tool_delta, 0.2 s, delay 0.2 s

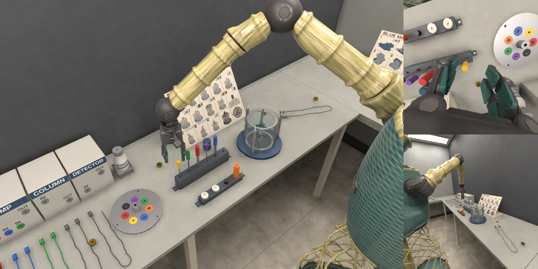R -138 894 848, 1 100 0, -99 1 -12, 54. Base. Camera 1112, -2 68 73, 100 3 0

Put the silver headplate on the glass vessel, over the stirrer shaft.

R543581545499500500500 B500500500
